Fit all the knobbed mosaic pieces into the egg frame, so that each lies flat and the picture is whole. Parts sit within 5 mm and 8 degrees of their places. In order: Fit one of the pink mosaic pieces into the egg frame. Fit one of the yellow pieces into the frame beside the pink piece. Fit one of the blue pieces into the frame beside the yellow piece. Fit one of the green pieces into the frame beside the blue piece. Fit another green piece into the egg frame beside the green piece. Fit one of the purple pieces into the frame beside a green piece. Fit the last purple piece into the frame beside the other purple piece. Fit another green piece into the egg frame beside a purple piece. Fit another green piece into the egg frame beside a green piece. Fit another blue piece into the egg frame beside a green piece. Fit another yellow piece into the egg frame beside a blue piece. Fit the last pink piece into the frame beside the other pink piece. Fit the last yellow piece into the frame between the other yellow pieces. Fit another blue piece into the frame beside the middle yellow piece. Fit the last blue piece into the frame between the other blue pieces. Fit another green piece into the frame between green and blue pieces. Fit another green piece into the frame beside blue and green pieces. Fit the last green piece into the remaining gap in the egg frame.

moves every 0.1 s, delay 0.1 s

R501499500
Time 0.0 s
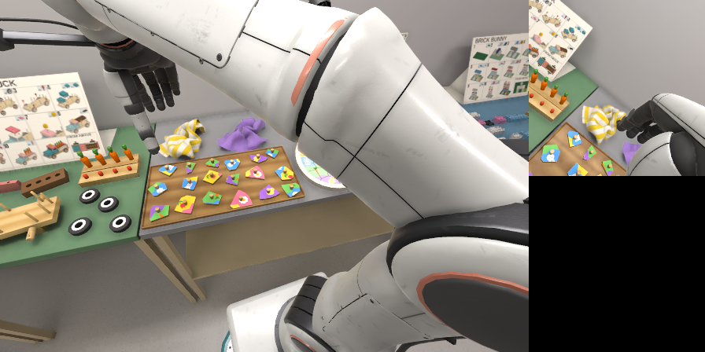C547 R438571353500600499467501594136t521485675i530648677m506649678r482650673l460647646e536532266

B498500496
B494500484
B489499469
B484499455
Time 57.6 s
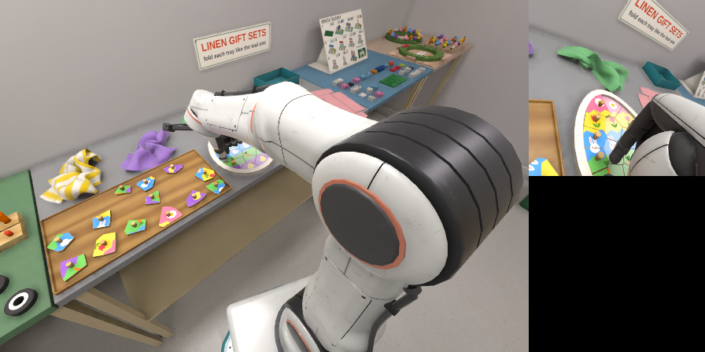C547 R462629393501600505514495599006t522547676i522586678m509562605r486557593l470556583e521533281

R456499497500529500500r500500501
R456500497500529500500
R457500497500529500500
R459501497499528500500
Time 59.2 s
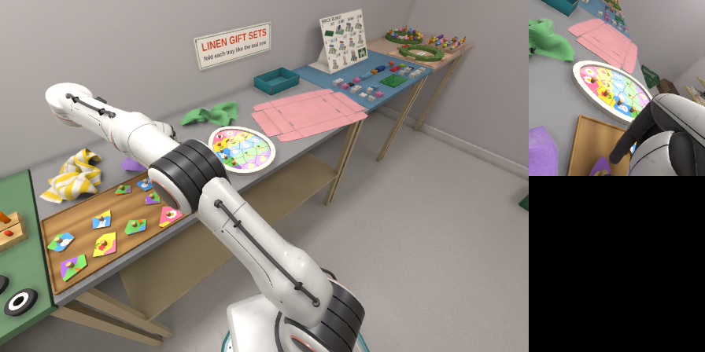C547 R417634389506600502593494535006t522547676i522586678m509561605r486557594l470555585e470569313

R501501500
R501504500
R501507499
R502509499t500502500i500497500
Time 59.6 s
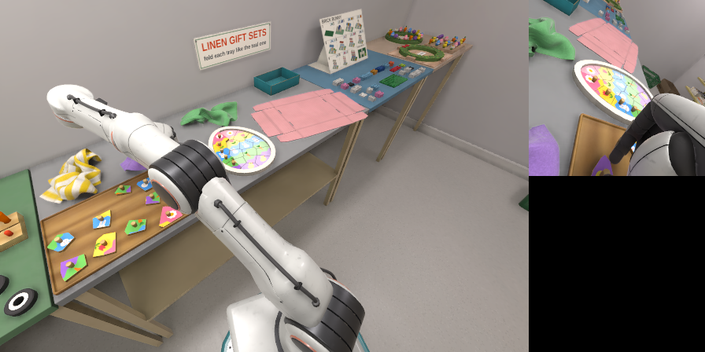C547 R417636389506600502593494535006t522547676i522586678m509561605r486557594l470555585e469569313

R502507499t500504500i501495500
R501504500i501495500
R501501500t500503500i501494500
Rt500503500i500495500
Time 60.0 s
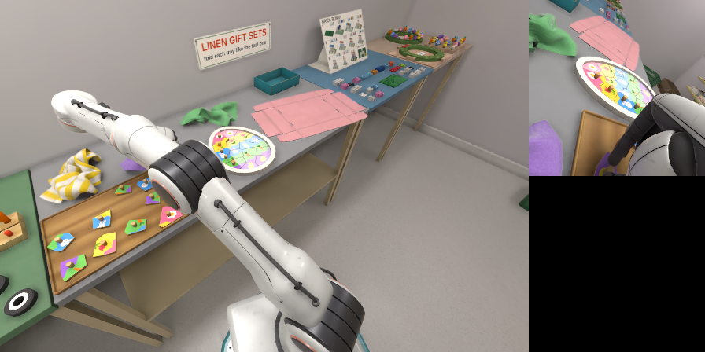C547 R417638389506600502593494535000t522550676i523582679m509561605r486557594l470555585e469570313

R501499499t499500500i500498499
Rt500504499i500495498m500500499r500500498l500501498
Rt501508497i501492496m500500495r500500496l501500496
Rt501510497i501491497r500500496l501500496
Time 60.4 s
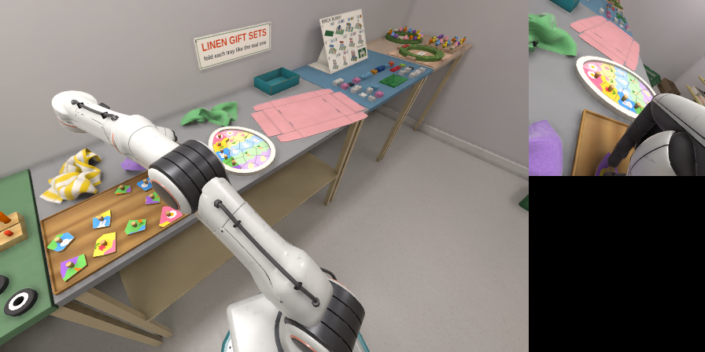C547 R417638389506600502593494535000t521550677i523580678m509562605r486557593l470556584e469569313

R502493500t501510497i501491497m500500495r500500496l501501496
R502486500m500500496r500500496l501501496
R502479499500499500500m500500496r500500496
R504476499500497500500m500500496r500501496l500501497
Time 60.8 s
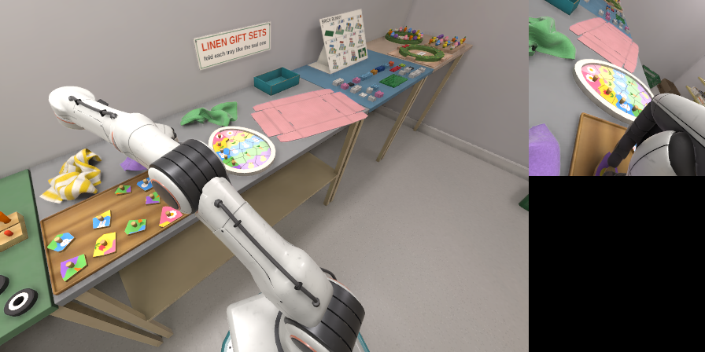C547 R417633389506600502593494536000t521551676i523579678m509562598r486557587l471556578e470569313

R508478499500492500500m500500496r499501496l500501497
R512483500500487500500m500500496r499501496l500501497
R516491500500481500500m500500496r499501496l500501497
R519496500500477500500m500500496
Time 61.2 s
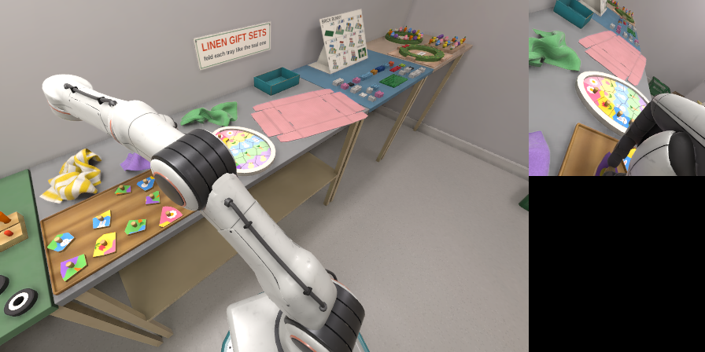C547 R421627390506600503585494553000t521551676i523579678m509562593r486558582l470558574e478557307

R522498500500473500500m500501497r500502498l500501498
R524498500501471500500
R524499499501471501500m500501498r500502499l500501499
R525499499501470501500
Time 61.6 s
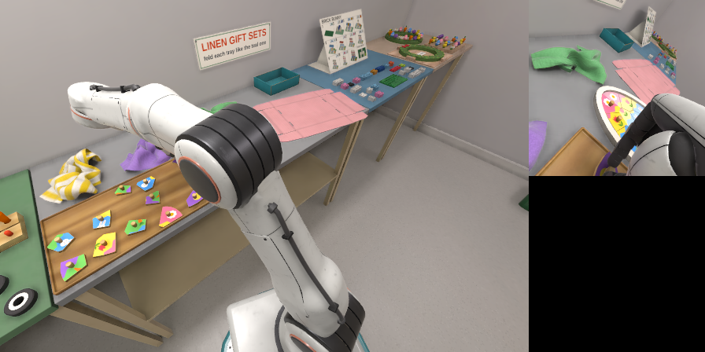C547 R430627390504600504555494583000t521551676i523579678m509563590r486560580l469559572e496542297

R525498500501470500500
R526498500501470500500
R525499500500470501500
R525499500500470501500
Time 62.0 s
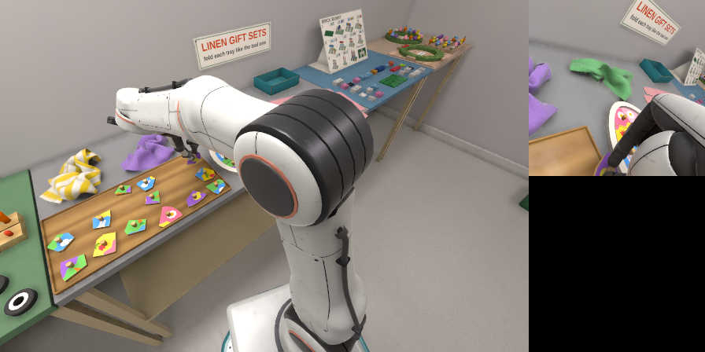C547 R441627391501600505512495599000t521551676i523579678m509564589r486560580l469560572e514534286

R525499501500471501500
R524499501501473500500
R520498501501477500500
R517498500500480501500
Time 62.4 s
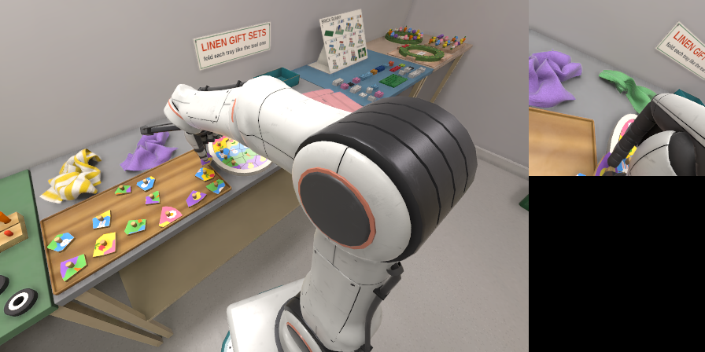C547 R450627391499600505472495596000t521551676i523579678m509564589r486560580l469560572e524532278

R515499501500483501500
R514499501500484501500
R513499501500485500500
R513500501500486500500
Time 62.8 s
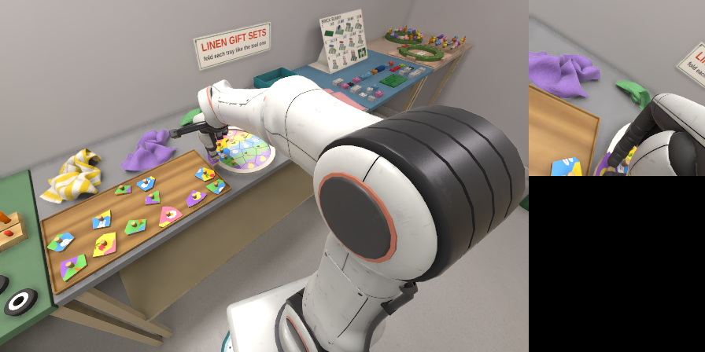C547 R455626392497600505449494586000t521551676i523579678m509564589r486560580l469560572e526532276

R512500500500486500500
R513500500500485501500
R514499501499484501500
R515500501499482500500
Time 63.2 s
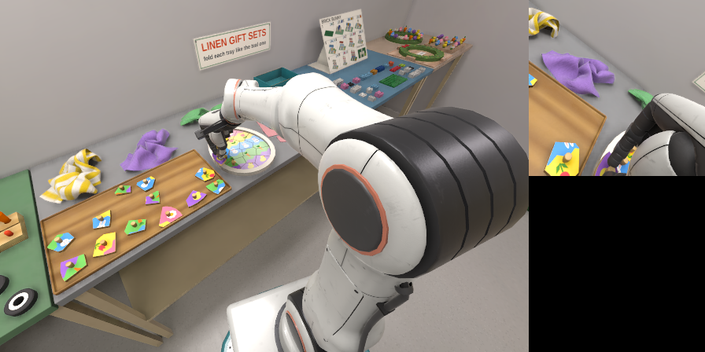C547 R461626392496600504431494572000t521551676i523579678m509564589r486560580l469560572e526532278

R516500501500479500500
R518500501500477500500
R520499501499475500500
R522500501499473500500
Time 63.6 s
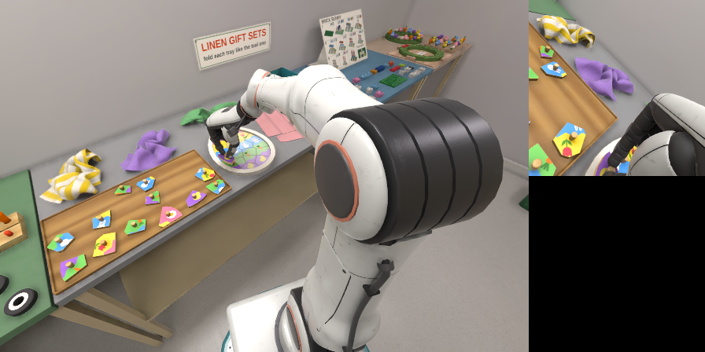C547 R468626393494600503411493545000t521551676i523579678m509564589r486560580l469560572e526533284

R524500501499472500500
R524501501499471499500
R524501501498470499500
R524501501498470499500
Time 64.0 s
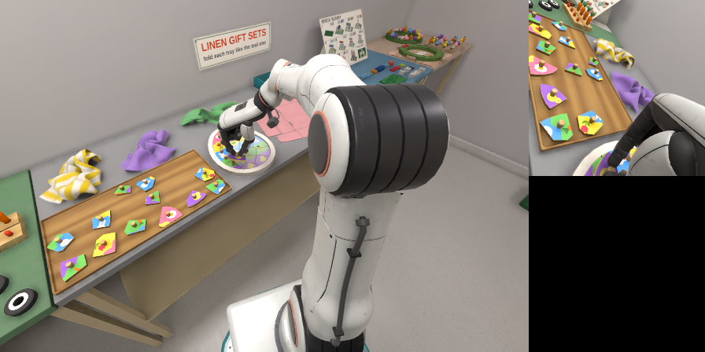C547 R476626394493600502401493508000t521551676i523579678m509564589r486560580l469560572e526535294

R521504501498474499500
R517508501498480498500
R511512500498486498500
R506514499499493499500
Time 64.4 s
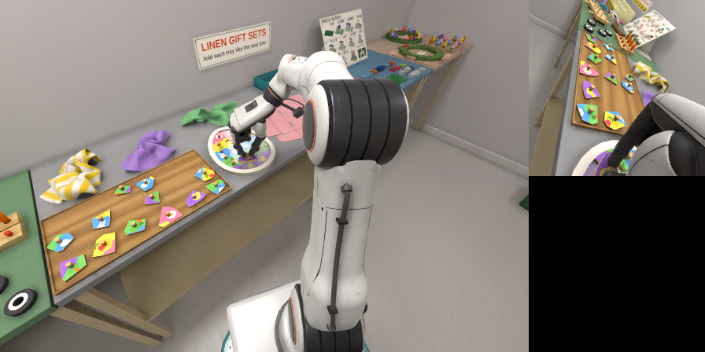C547 R484628394493600499404493474000t521551676i523579678m509564589r486560580l469560572e526540307

R503513499499497499500
R502509499
R501505499
hold
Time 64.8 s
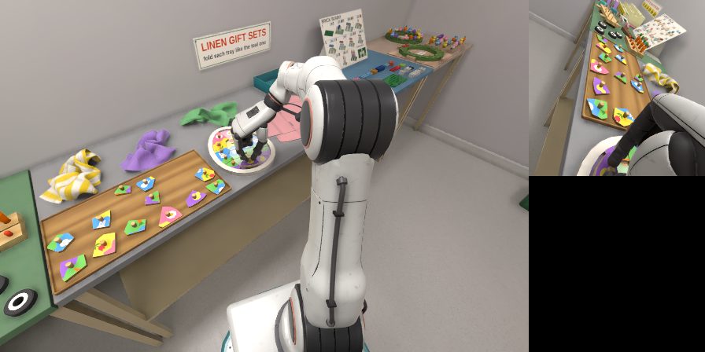C547 R485634394494600498405494469000t521551676i523579678m509564589r486560580l469560572e526542312

hold
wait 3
R500499498
hold
hold
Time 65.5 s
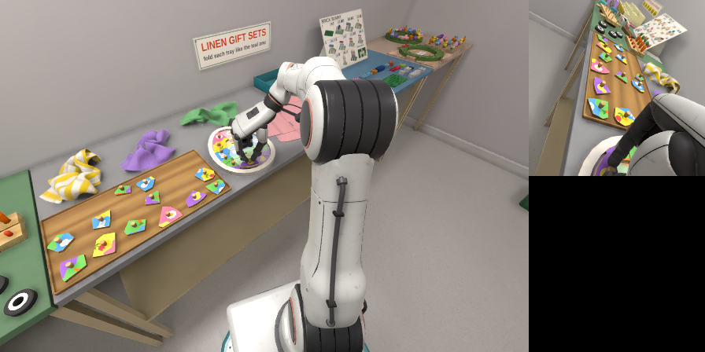C547 R485634394494600498405494469000t521551676i523579678m509564589r486560580l469560572e526541311

hold
R500499499
R500500499500499500500
hold
R500501499500499500500
R500502499
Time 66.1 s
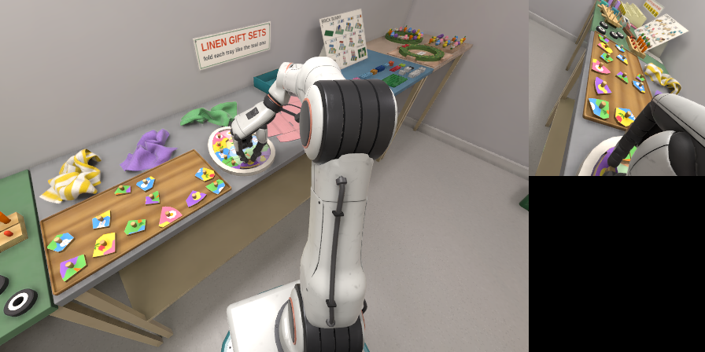C547 R485634394494600498405494468000t521551676i523579678m509564589r486560580l469560572e526542312

R500503499
R500503498
R500503497
R500502497
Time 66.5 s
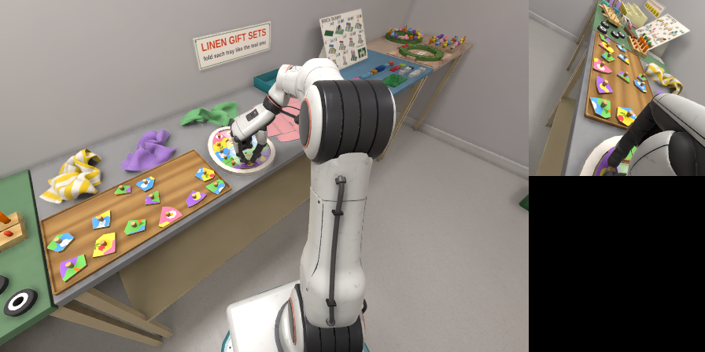C547 R485636393494600498405494468000t521551676i523579678m509564589r486560580l469560572e526542312

R500502498
hold
hold
hold
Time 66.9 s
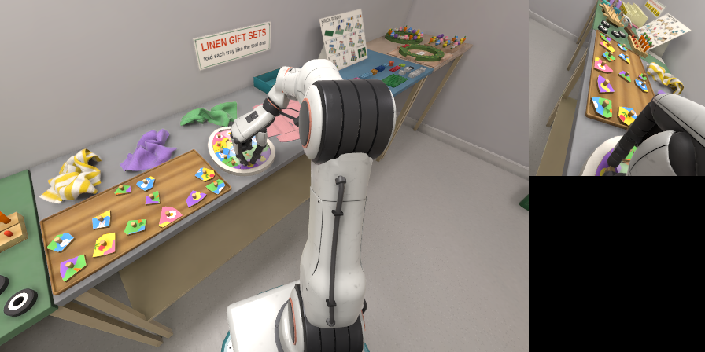C547 R485637393494600498405494468000t521551676i523579678m509564589r486560580l469560572e526542312

Rt501505499i501496499
R500500499t499500500i500499500
R500500499500499500500t500499500i500501500
Rt500498500i500502500
Rt500498500
Rt500497500i499503500
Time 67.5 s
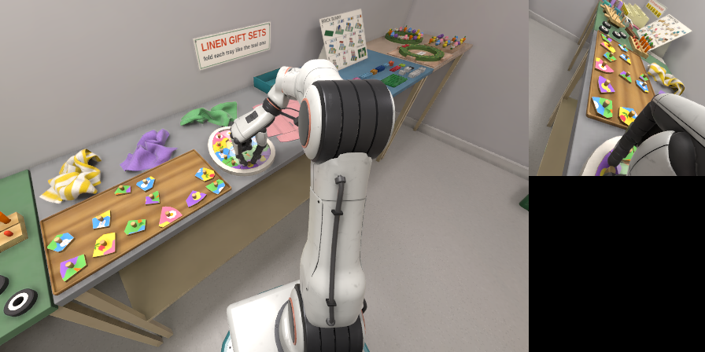C547 R485637393494600498406494467003t521548676i523581678m509564589r486560580l469560572e526542312

Rt500497500i499503500
Rt500499500i499504500m500499506r500500504l501498504
R500495499r500498505l500498504
R500490498i500503500m500498511r500496506l501497508
R500485498i500501500m500500507r500498507l500499505
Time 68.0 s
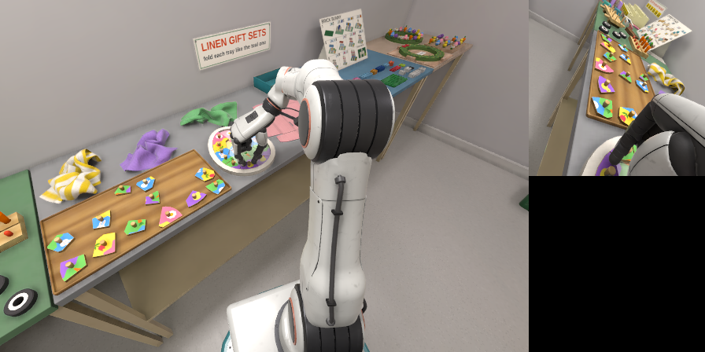C547 R485636393494600498406494467007t521546676i522586678m509562594r486559584l469558576e526542312

R497483496500501500500m499501506r500499506l501500505
R489484490500503500500m499500503r500500506l501500502
R480488482500505500500m500499505r500500503l501500502
R470494472500507500500m500500503r500500503l500500502
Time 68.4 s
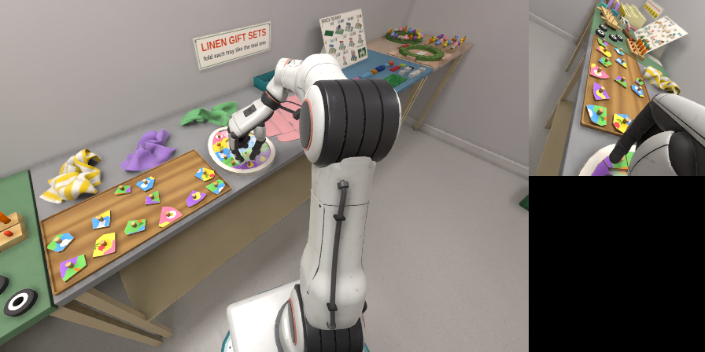C547 R481630390494600498405494470007t521546676i522587678m509562602r486557592l470557582e525539305

R463498466501508500500m500500503l500500502
R457499462501509501500l500499502
R456498461500510501500m500500501
R456499461500510501500l501499501
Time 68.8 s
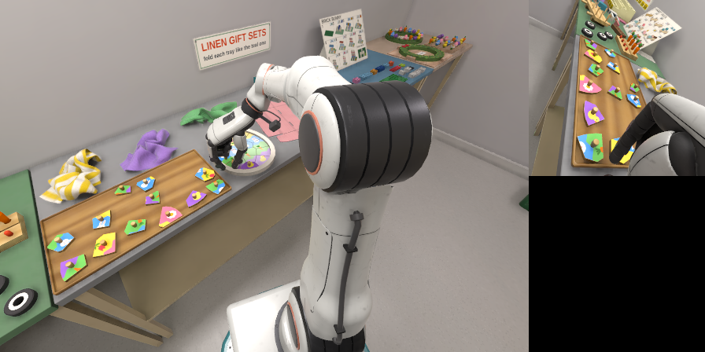C547 R465629375495600499402495483006t521546676i522587678m509562605r486557594l469556584e524534290

R458501463501509502500
R464505467501508502500
R471508473500507502500
R482508483500504502500
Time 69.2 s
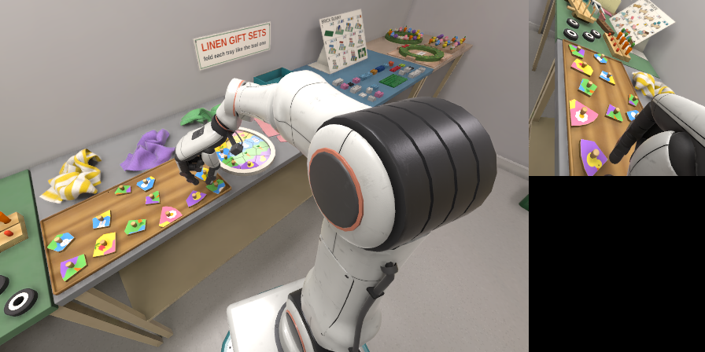C547 R448630360495600500400495496006t521547676i522587678m509562606r486557594l470555585e525532279

R491507492500502501500
R497503497
R500501499
hold
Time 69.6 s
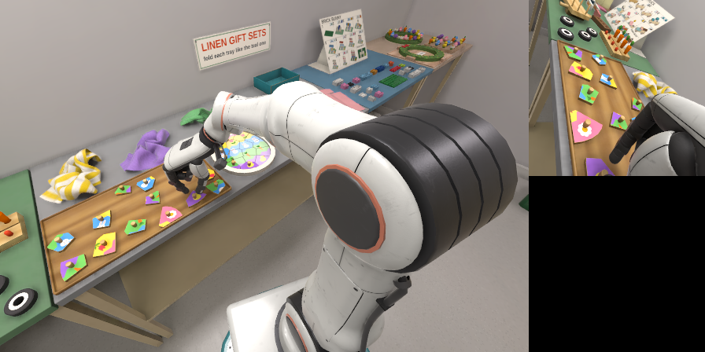C547 R444633357495600500400495499006t521547676i522587678m509562606r486557594l470555585e526532278

hold
R501499500
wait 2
R501499501
hold
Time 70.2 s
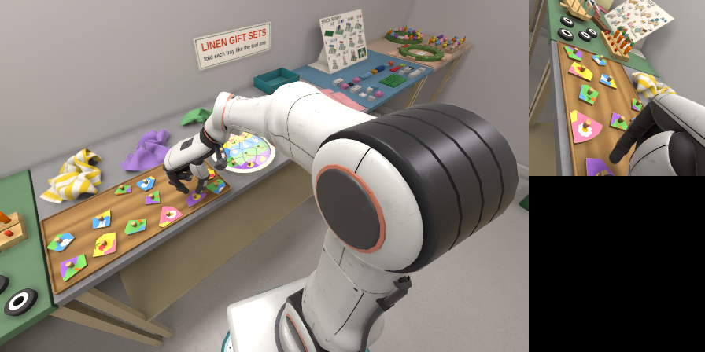C547 R444633357494600500400494499006t521547676i522587678m509562606r486557594l470555585e526532278

hold
hold
R500502499
R500505499
R501508499
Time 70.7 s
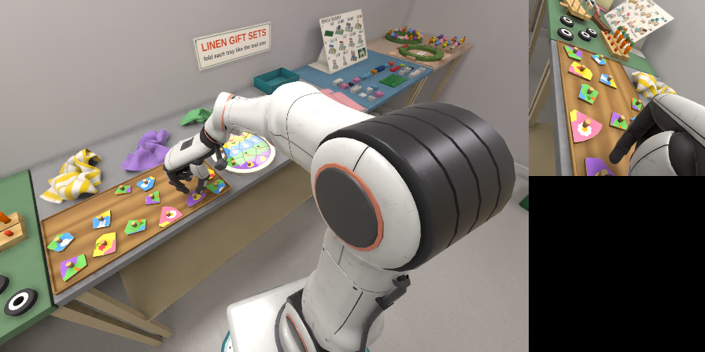C547 R444634357494600500400494499006t521547676i522587678m509562606r486557594l470555585e525532278

R501509500t500502500i500497500
R501508500t500505500i500495500
R501506500i500495500
Rt500504500i500495500
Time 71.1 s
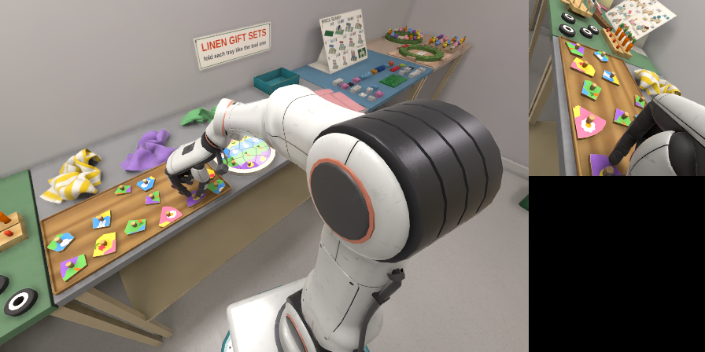C547 R444638357494600500400494499001t521550677i522582678m509562606r486557594l470555585e525532280

Rt500504500i501495500
Rt501502499i501496499m500500499r500500499l500500499
Rt501506498i501493497m500500496r500501497l500501497
Rt501509497i501491496m500499495r500500496l501500496
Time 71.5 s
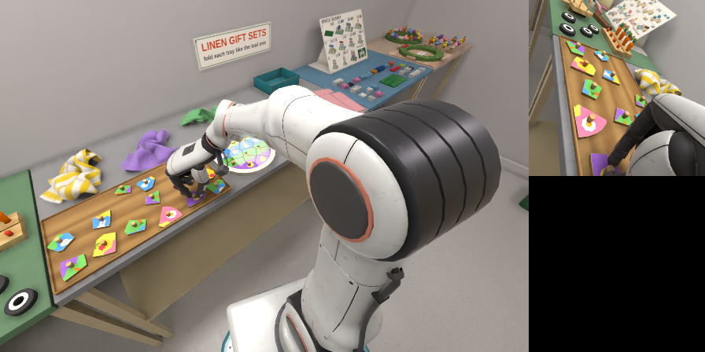C547 R444638357494600500400494499000t521551677i523580678m509562604r486557593l470556584e525532280

Rt501510497m500500495r500500496l501501496
R500494499t501510497m500500495r500500496l501501496
R501487500m500500496r500500496l501501496
R503479502i502491497m500500496r500501496l500501497
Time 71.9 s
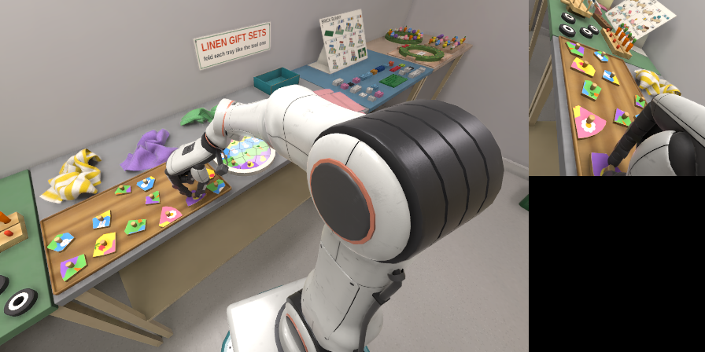C547 R444635357494600500400494499000t522552676i523580678m509562598r486557587l470557578e525532279

R507476505m500500496r500501496l500501497
R516478512500499500500m500500496r499501496l500501497
R526483522500498500500i501491497m500500496r499501496l500501497
R535492530499497500500m500500496r499501497l500501497
